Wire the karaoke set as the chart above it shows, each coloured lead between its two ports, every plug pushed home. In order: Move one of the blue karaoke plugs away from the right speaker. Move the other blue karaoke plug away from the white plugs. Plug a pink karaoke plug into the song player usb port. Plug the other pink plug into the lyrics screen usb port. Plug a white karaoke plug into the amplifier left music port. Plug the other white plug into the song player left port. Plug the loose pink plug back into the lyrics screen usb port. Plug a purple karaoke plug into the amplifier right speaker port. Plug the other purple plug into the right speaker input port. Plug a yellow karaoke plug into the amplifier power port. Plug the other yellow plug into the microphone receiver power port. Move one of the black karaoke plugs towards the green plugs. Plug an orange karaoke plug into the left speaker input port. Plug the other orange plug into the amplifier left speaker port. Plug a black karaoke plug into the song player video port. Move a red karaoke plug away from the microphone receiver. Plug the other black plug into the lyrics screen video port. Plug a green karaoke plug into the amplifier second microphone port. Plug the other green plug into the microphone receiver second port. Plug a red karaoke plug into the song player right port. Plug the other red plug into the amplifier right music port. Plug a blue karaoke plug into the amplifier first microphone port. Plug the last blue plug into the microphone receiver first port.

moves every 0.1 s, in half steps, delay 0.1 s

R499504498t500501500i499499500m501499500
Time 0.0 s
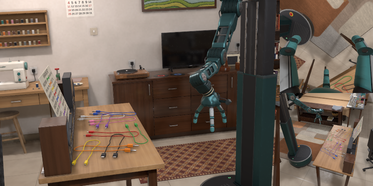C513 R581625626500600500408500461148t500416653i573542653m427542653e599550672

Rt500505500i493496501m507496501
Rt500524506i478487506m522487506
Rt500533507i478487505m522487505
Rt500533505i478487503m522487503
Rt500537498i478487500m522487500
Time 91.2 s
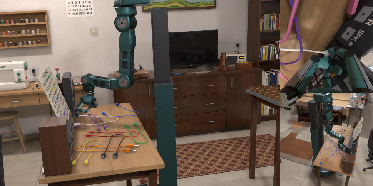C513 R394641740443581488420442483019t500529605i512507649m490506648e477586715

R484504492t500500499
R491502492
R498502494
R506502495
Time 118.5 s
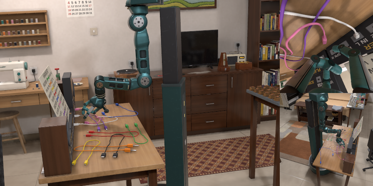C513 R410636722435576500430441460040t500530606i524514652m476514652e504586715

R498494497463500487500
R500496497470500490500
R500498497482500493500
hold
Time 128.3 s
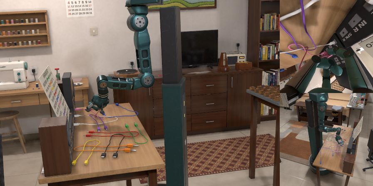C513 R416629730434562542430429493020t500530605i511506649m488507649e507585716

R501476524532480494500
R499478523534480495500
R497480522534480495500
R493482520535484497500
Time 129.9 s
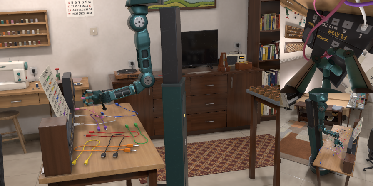C513 R404616754414511551448486415020t500529605i511506649m488507649e508585716

R475506516534490505500
R472516506521492502500
R472524499510496500500
R474526492
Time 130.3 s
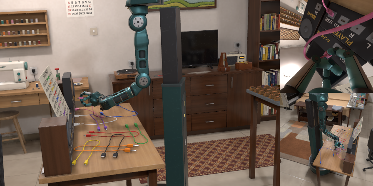C513 R399617757411499546454502411020t500530605i511506649m488507649e502586714

R478524491501500502500
R488514491
hold
hold
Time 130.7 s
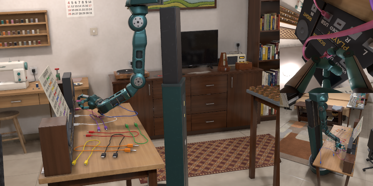C513 R395621757411498545455503411020t500530605i511506649m488507649e495586714

hold
hold
hold
R497500492
hold
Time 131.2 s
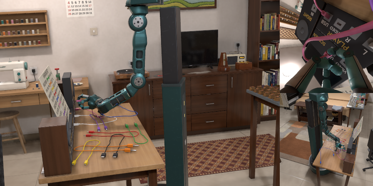C513 R395621757411498545455503411020t500530605i511506649m488507649e495586714

hold
hold
R494500492
R487500492
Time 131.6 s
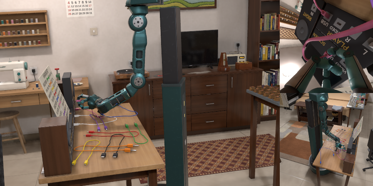C513 R395621757411498545455503411020t500530605i511506649m488507649e495586714

R485502493
R487502492
R487500492
R487500492
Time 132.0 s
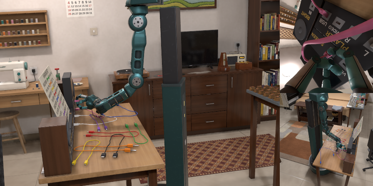C513 R392621757411498546454503411020t500529605i511506649m488507649e492586713

hold
R490500493
hold
hold
R484500492
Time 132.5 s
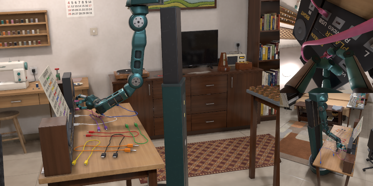C513 R392621757411498546454503411020t500530605i511506649m489507649e491585713

R478500491
hold
Rt500500502
R483500490t500499500
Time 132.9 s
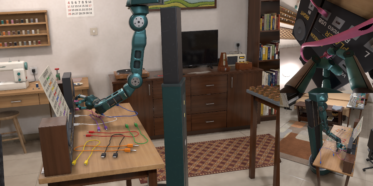C513 R391621757411498546454503411020t500529605i511506648m489507649e490585713

hold
R481498491t500500499
R476498491
R472500489
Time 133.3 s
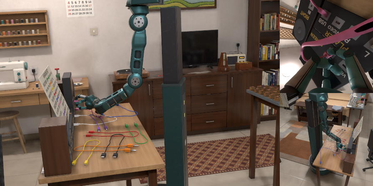C513 R391621757411498546454503411019t500529605i511506648m489507649e490585713

R472500489
hold
R486498491
R494498492
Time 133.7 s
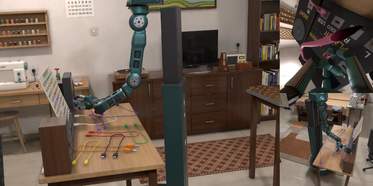C513 R390621756411498546454503411020t500530605i511506648m488507649e488585713

R501500494
R507500492
R507500492
R505500494
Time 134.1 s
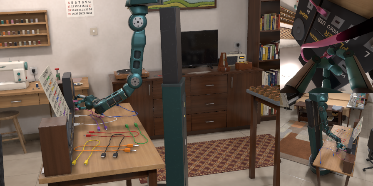C513 R390621756411498545455503411020t500529605i511506649m488507649e490585713

hold
hold
R498500494t500500501
R492500493t500500502
R487500492
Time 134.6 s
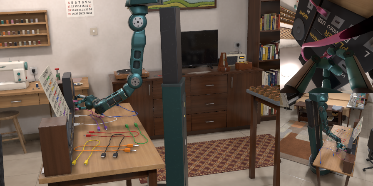C513 R390621756411498545455503411020t500530605i511506649m488507649e490585713

R483500490
R483500490
Rt500500499
R492500493
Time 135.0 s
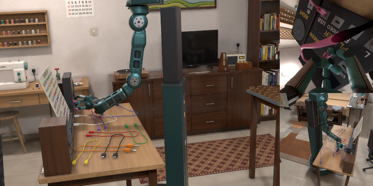C513 R390621756411498546454503411020t500529607i511506648m488507649e488585713

R498500494
R498500494
hold
hold
